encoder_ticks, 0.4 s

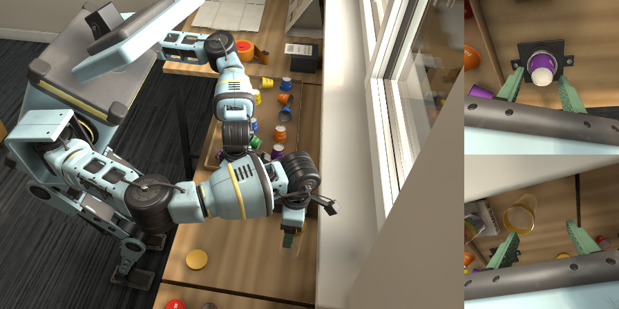R joints 132 32 -92 56 96 -97 24, 659 -301 173, -1 1 -100, 0 -100 -1, 78. L joints 131 -7 -103 73 103 -79 60, 493 -105 74, 0 0 -100, -31 -95 0, 56. Torso joints 336. Base. Camera 614 -846 1002, -12 67 -73, 98 17 0
3549,2410,1000,2687,3139,939,2325,78,3536,1973,876,2883,3217,1144,2730,56,336,0,0,2048

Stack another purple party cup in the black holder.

3554,2410,1001,2687,3139,936,2326,78,3591,2053,875,2906,3262,1124,2811,49,333,0,0,2048
